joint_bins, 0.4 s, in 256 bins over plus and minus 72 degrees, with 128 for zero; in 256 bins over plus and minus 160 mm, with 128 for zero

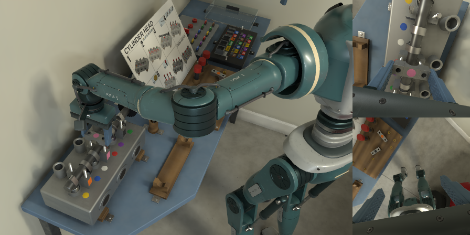R joints 120 32 -87 112 -59 97 -97, 342 -85 416, 0 0 -100, 0 -100 0, 110. L joints 72 108 -88 85 97 -75 -74, 236 666 184, 0 0 -100, 77 64 0, 65. Torso joints 477. Base. Camera -415 815 942, 59 -37 -72, -47 -88 7

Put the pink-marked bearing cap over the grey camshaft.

128 128 128 128 128 128 128 255 126 126 122 126 129 136 127 128 128 128 128 128
